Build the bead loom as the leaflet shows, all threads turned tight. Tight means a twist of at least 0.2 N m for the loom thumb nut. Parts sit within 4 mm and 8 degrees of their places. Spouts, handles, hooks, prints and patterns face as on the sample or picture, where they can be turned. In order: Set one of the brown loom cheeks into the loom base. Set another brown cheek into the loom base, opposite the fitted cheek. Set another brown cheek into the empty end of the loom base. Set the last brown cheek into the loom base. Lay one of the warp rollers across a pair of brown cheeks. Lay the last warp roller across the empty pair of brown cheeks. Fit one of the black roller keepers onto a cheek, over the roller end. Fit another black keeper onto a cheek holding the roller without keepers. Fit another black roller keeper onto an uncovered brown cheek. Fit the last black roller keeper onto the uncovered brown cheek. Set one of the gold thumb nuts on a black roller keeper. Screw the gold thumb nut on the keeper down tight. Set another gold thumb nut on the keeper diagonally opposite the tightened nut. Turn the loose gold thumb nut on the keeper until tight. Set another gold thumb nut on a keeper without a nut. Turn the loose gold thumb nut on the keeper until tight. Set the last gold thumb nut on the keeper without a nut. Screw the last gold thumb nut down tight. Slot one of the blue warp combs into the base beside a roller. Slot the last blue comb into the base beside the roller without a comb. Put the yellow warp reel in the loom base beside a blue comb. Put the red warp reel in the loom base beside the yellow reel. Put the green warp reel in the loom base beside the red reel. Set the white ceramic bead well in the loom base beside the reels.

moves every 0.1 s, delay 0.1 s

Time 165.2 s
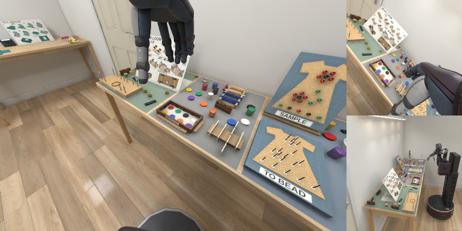C544 R493518299500600500545500589080t513490603i518589604m503590605r489590602l476588586e535479234 E527544

hold
E491500
E468499
E435498
E402497
E376496
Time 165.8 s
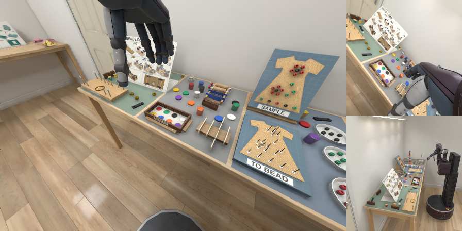C543 R477518296500600500524500597080t513490603i518589604m503590605r489590602l476588586e532479242 E514543

E363496
E363496
E376497
E403497
E438498
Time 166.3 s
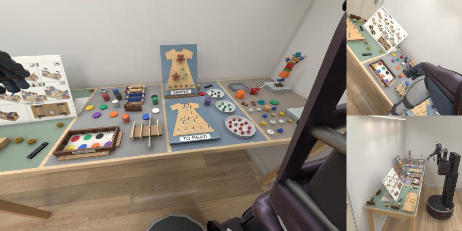C542 R437519266500600500456500590080t513490603i518589604m503590605r489590602l476588586e515479260 E474542

hold
hold
hold
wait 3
E501501
E515508
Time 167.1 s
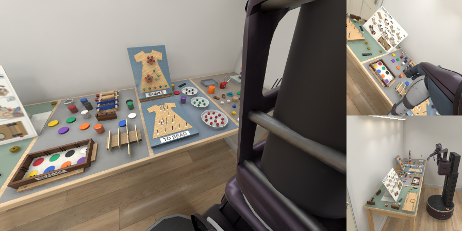C542 R434519259500600500447500585080t513490603i518589604m503590605r489590602l476588586e511479261 E468542

E541522
E569538
E585546
E578542
E552528
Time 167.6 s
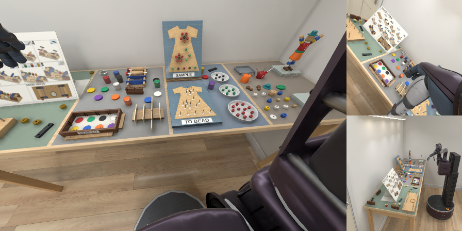C552 R447515281500600500477500597080t513490603i518589604m503590605r489590602l476588586e522475258 E487552

hold
hold
hold
hold
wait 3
R500498500
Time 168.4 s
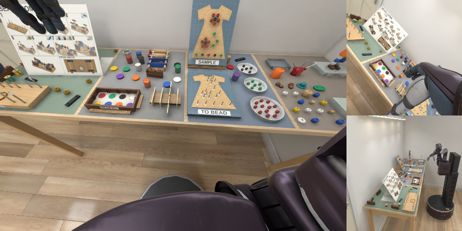C555 R452514286500600500486500599080t513490603i518589604m503590605r489590602l476588586e524474256 E492555

R500494500e500494500
R499490500e500489500
R499485500e500484500
R499482500e500481500
R500477500e500478500
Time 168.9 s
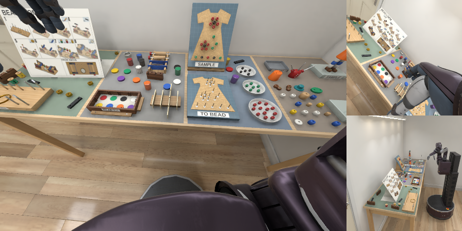C555 R452514286500600500486500599080t513490603i518589604m503590605r489590602l476588586e524474256 E492555

R500474500e500477500
R499472500e499477499
R499475500e499477500
R499476500e500477500
R500477500e500477500
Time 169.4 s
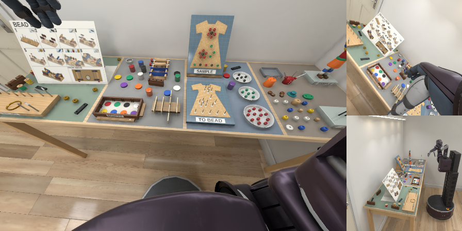C555 R452512286500600500486500599080t513490603i518589604m503590605r489590602l476588586e524474256 E492555

R500477500e500477499
R500479500e500478501
R499478500e500478500
R499479500e500478500
R499479500e500478500
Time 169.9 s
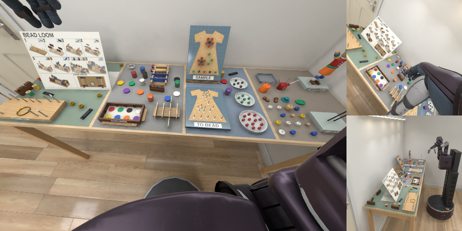C555 R452512286500600500486500599080t513490603i518589604m503590605r489590602l476588586e524474256 E492555

R499478500e500478500
R499478500e500478500
R500479500e500478500
R500480500e500478501
R500477500e500478500
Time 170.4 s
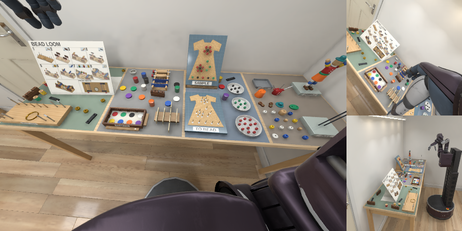C555 R452512286500600500486500599080t513490603i518589604m503590605r489590602l476588586e524474256 E492555

R499478500e500478500
R499477500e500478500
R499477500e500477500
R499477500e500477500
R500478500e500477500
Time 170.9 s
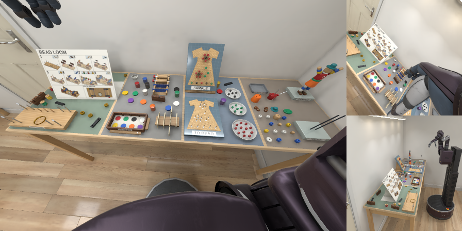C555 R452512286500600500486500599080t513490603i518589604m503590605r489590602l476588586e524474256 E492555

R500479500e500478500
R500479500e500478500
R499478500e500478500
R499477500e500478500
R499479500e500478500
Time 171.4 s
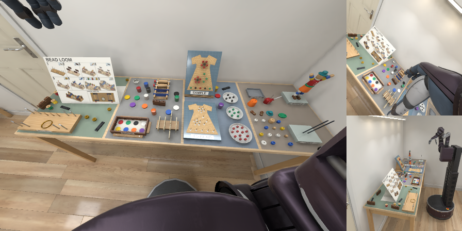C555 R452512286500600500486500599080t513490603i518589604m503590605r489590602l476588586e524474256 E492555

R499478500e500478500
R500479500e500478500
R500481500e500478500
R500485500e501478501
R499489500e500484501
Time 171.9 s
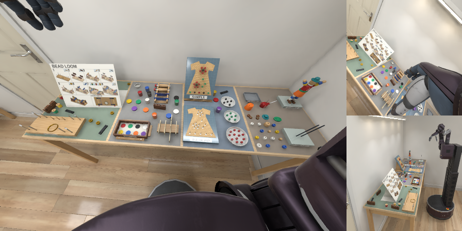C555 R452513286500600500486500599080t513490603i518589604m503590605r489590602l476588586e524474256 E492555

R499494500
hold
hold
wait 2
R499500499499500500500
R497502499496500503500
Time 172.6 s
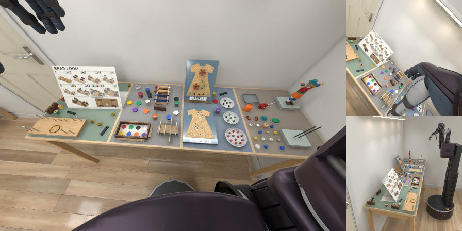C555 R452514286500600500486500599080t513490603i518589604m503590605r489590602l476588586e524474257 E492555

R493506498491500507500
R490508496483500513500
R486509493475501519500
R482507492467503524500e517510537
R481502491460506527500e519515542
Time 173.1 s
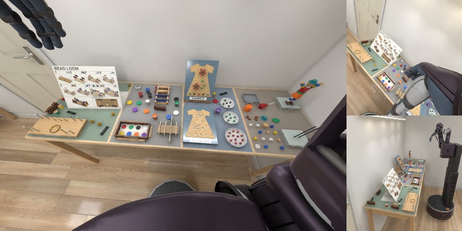C555 R447517283479594473484524596080t513490603i518589604m503590605r489590602l476588586e529477269 E492555

R480493493453511530500
R482483501445516532500
R487473514439520532500
R494467532433524531500
R502467552427528528500e535554549
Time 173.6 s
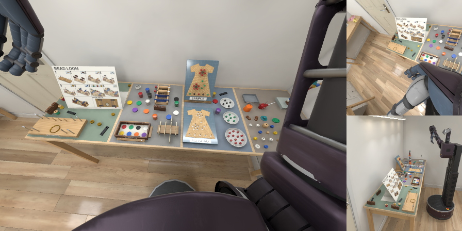C555 R437508282432520430473583549080t513490603i518589604m503590605r489590602l476588586e542494294 E492555

R512476573424530525500e536559542
R521491590423531521500
R531512602422531517500
R539534604423530514500
R545556598427529512500
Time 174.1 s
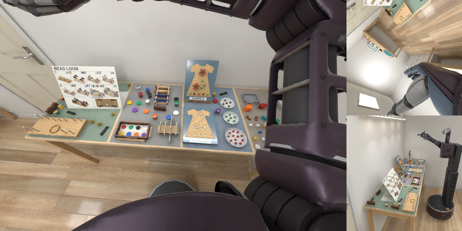C555 R446500326421439512441568457080t513490603i518589604m503590605r489590602l476588586e559525310 E492555

R548572585431527509500
R548581568438524507500
R546583550445521506500
R542579534452519504500
R535568521461516503500
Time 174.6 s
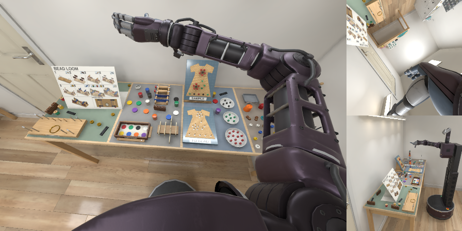C555 R471539365451490587413499450080t513490603i518589604m503590605r489590602l476588586e573549309 E492555

R527553511470512501500e513521492
R517535504481508501500e509513494
R508517501490504500500e506505496
R502505499
hold
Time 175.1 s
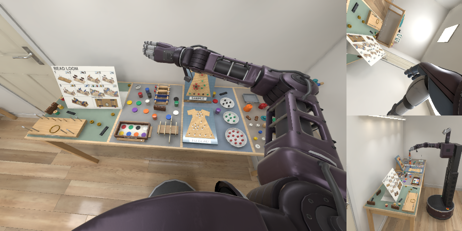C555 R482561370465525590407481469080t513490603i518589604m503590605r489590602l476588586e577555306 E492555

hold
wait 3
R498498498
hold
R498498498
R498499498
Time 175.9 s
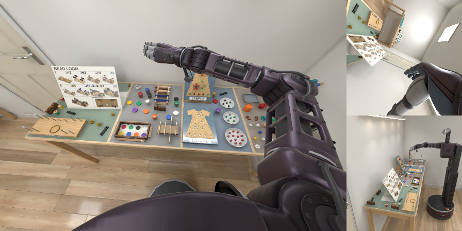C555 R482560370465525590407481469080t513490603i518589604m503590605r489590602l476588586e577555306 E492555

hold
hold
R500502499499500500500
R508516500492503500500
R522543500478509501500
R540576494461516501500e519526483
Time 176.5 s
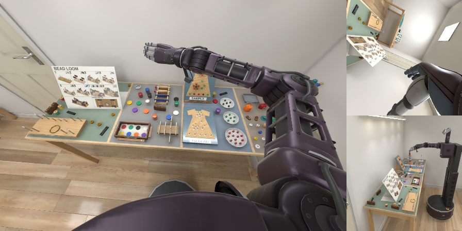C555 R484565370467532589406479473080t513490603i518589604m503590605r489590602l476588586e579558305 E492555

R555602481447522501500e525532475
R564615461438526500500e528532469
R563607443438527498500e528526466
R556589433444524496500e525519468
R542562439457518496500e519511474
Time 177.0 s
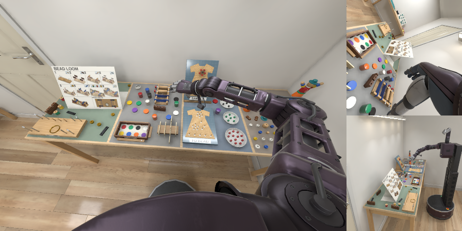C555 R514618352494594532408482535080t513490603i518589604m503590605r489590602l476588586e592572290 E492555

R525535459473511497500e511506484
R510514481487505498500
hold
hold
hold
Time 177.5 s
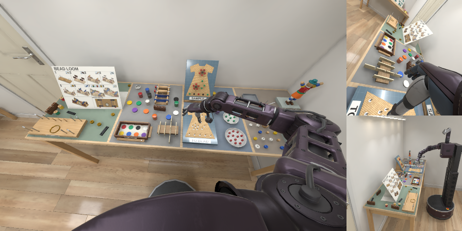C555 R523631336500600499414500551080t513490603i518589604m503590605r489590602l476588586e595573286 E492555

hold
hold
hold
R499500500
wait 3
B502502500
B506508500
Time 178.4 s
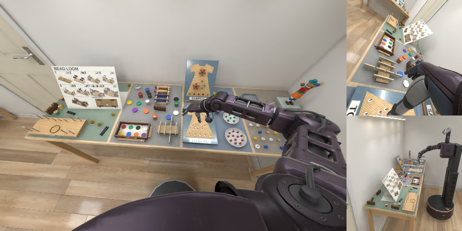C555 R523631337500600500414500550080t513490603i518589604m503590605r489590602l476588586e594573286 E492555

B513517500
B520526500
R495500502 B526533500
B531539501
B536545501
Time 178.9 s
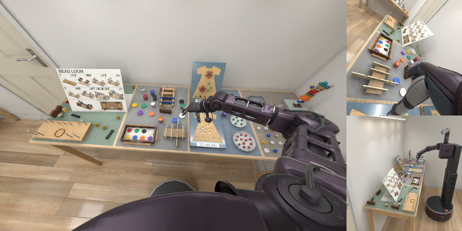C555 R523631337500600500414500550080t513490603i518589604m503590605r489590602l476588586e594573286 E492555

B539549500
B540551500
B540551501
B540551501
B539549500
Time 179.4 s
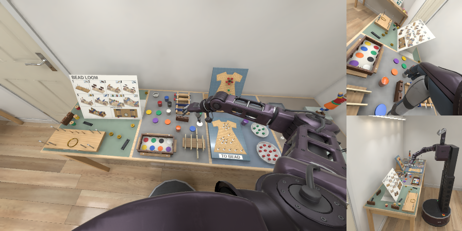C555 R523631337500600500414500550080t513490603i518589604m503590605r489590602l476588586e595573286 E492555

B536546500
B531540500
B526533500
B521526500
B514518501
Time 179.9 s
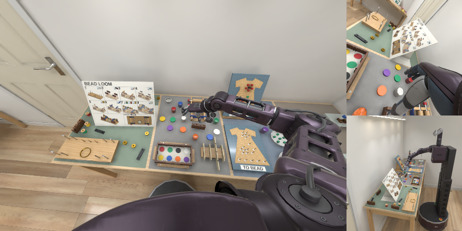C555 R524631337500600500414500550080t513490603i518589604m503590605r489590602l476588586e596573285 E492555

B508510501
hold
hold
hold
hold
